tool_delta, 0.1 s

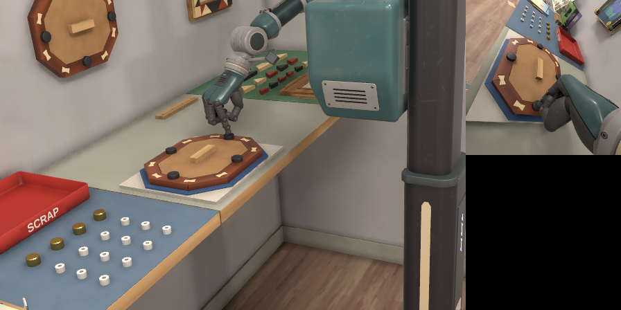R -64 526 1462, -1 100 -1, -76 -1 -65, 0, tips 21 44 80, 18 45 123, 6 44 74, -10 40 66, -22 39 60. Base. Camera 577, -4 38 93, 100 9 0

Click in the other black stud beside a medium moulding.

R501497516501500500500t500501500i499504501m500500500r500500500l499500501 B500500500
